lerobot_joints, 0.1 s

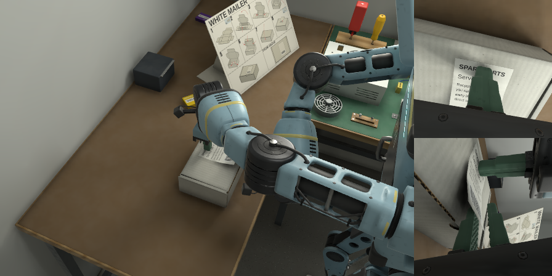R joints 90 -14 -129 86 32 -114 45, 460 -7 98, 85 -47 -23, 26 -1 97, 14. L joints 94 -4 -106 46 -83 76 -131, 553 -8 90, 0 0 -100, -2 -100 0, 0. Torso joints 512. Base. Camera 279 695 1015, 24 -60 -76, -93 -38 1
{"right_j1.pos": 89.8, "right_j2.pos": -13.6, "right_j3.pos": -129.1, "right_j4.pos": 86.3, "right_j5.pos": 32.5, "right_j6.pos": -113.9, "right_j7.pos": 45.0, "right_grip.pos": 13, "left_j1.pos": 94.2, "left_j2.pos": -3.9, "left_j3.pos": -105.5, "left_j4.pos": 46.2, "left_j5.pos": -82.8, "left_j6.pos": 75.7, "left_j7.pos": -131.2, "left_grip.pos": 0, "t1.pos": 511.8, "forward.pos": 0.0, "left.pos": 0.0, "turn_left.pos": 0.0}

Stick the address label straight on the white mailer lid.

{"right_j1.pos": 90.7, "right_j2.pos": -13.1, "right_j3.pos": -129.4, "right_j4.pos": 88.5, "right_j5.pos": 33.3, "right_j6.pos": -114.8, "right_j7.pos": 46.3, "right_grip.pos": 13, "left_j1.pos": 94.1, "left_j2.pos": -4.0, "left_j3.pos": -105.6, "left_j4.pos": 46.0, "left_j5.pos": -82.9, "left_j6.pos": 75.6, "left_j7.pos": -131.3, "left_grip.pos": 0, "t1.pos": 511.0, "forward.pos": 0.0, "left.pos": 0.0, "turn_left.pos": 0.0}
